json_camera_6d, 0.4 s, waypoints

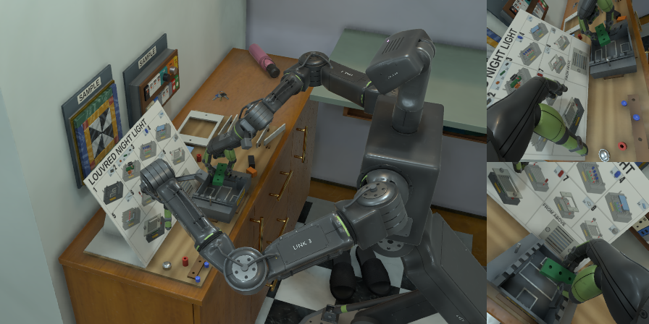R -69 27 1752, -3 80 59, -99 -12 10, 23, tips 15 27 124, 24 65 125, 7 66 125, -10 42 56, -22 42 51. L -200 125 1542, -1 80 60, 18 59 -78, 96, tips 15 12 123, 21 -106 124, 4 -106 125, -13 -107 122, -28 -104 102. Base. Camera 1181, 2 -80 -61
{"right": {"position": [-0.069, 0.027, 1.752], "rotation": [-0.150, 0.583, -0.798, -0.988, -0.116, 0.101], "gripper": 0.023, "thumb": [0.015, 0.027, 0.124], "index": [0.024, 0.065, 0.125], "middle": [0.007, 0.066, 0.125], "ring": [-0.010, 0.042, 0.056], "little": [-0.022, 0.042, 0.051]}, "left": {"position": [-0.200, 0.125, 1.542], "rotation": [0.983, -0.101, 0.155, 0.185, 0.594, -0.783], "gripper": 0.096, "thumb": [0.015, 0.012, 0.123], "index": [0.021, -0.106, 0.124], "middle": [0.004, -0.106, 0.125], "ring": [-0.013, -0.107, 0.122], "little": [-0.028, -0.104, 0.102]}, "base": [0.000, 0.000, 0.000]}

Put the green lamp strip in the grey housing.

{"right": {"position": [-0.066, 0.067, 1.752], "rotation": [-0.328, 0.556, -0.764, -0.944, -0.222, 0.243], "gripper": 0.009, "thumb": [0.017, 0.047, 0.117], "index": [0.023, 0.055, 0.122], "middle": [0.006, 0.055, 0.121], "ring": [-0.010, 0.041, 0.057], "little": [-0.021, 0.041, 0.051]}, "left": {"position": [-0.200, 0.125, 1.542], "rotation": [0.983, -0.101, 0.155, 0.185, 0.594, -0.783], "gripper": 0.096, "thumb": [0.015, 0.012, 0.123], "index": [0.021, -0.106, 0.124], "middle": [0.004, -0.106, 0.125], "ring": [-0.013, -0.107, 0.122], "little": [-0.028, -0.104, 0.102]}, "base": [0.000, 0.000, 0.000]}
